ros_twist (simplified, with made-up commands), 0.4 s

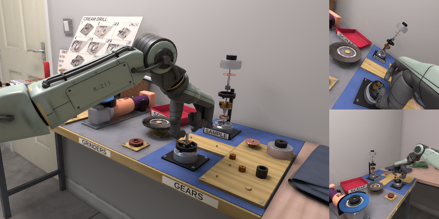R 525 -207 64, 10 -3 -100, 95 -30 10, 14, tips 23 32 129, 23 78 130, 8 53 81, -13 51 72. Base. Camera -44 -458 324, 83 48 -30, 51 -86 5

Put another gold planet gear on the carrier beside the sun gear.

twist: {linear: {x: 0.015, y: -0.136, z: 0.033}, angular: {x: 0.00, y: 0.09, z: 0.44}}
gripper: {position: 0.015}
thumb: {thumb_x: -0.002, thumb_y: 0.004, thumb_z: 0.000}
index: {index_x: 0.000, index_y: 0.000, index_z: 0.000}
middle: {middle_x: 0.000, middle_y: -0.003, middle_z: 0.015}
ring: {ring_x: 0.000, ring_y: -0.006, ring_z: 0.012}
cmd_vel: {linear: {x: 0.000, y: 0.000}, angular: {z: 0.000}}
